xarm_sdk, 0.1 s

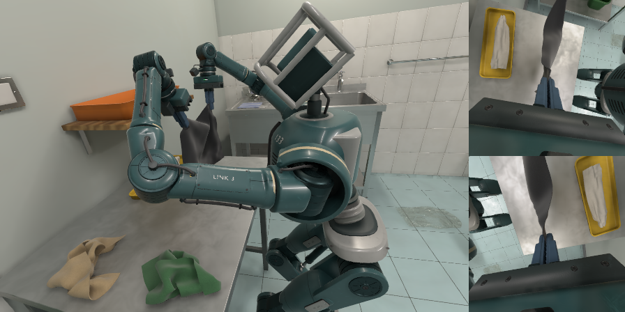R 425 -196 1141, 1 16 -99, 100 0 1, 2. L 428 33 1143, -1 -50 -87, -100 1 0, 2. Base. Camera 64 645 1330, 29 -86 -42, -96 -27 -10
right.set_servo_cartesian([425.3, -195.7, 1140.7, 179.6, -9.3, 90.2])
right.set_gripper_position(15)
left.set_servo_cartesian([427.7, 33.0, 1142.6, 179.9, -30.0, -90.5])
left.set_gripper_position(18)
base.move(0.0, 0.0, 0.0)

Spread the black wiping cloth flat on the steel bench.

right.set_servo_cartesian([426.3, -196.6, 1141.7, 179.7, -8.8, 90.2])
right.set_gripper_position(0)
left.set_servo_cartesian([427.6, 33.0, 1141.6, 179.9, -30.0, -90.0])
left.set_gripper_position(0)
